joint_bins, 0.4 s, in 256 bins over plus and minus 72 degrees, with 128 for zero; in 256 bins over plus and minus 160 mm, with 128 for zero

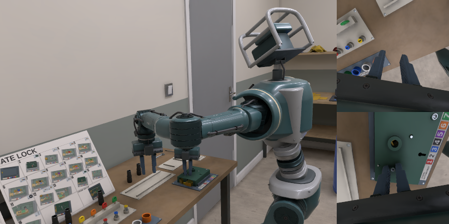R joints 57 -10 -73 77 52 -101 148, 382 135 42, 0 1 -100, -94 -35 -1, 13. L joints 102 78 -104 110 92 -86 -8, 399 387 147, 1 -1 -100, -64 -77 0, 30. Torso joints 439. Base. Camera -288 1181 595, 58 -79 -21, -81 -58 -5

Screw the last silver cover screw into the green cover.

138 130 117 128 141 137 45 53 128 128 128 128 128 128 128 71 129 128 128 128
